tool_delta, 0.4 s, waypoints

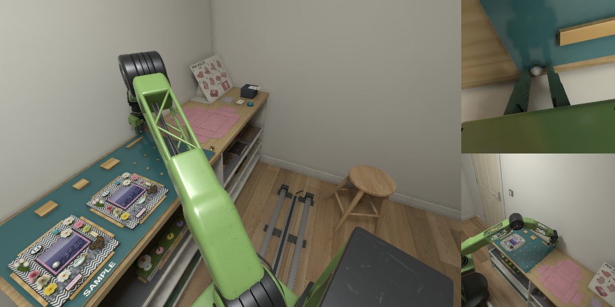R -548 655 1011, -25 96 10, -38 0 -92, 30. Base. Camera 671, 0 63 78, 100 0 0

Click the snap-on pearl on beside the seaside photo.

R500500500500500501482 B500500500
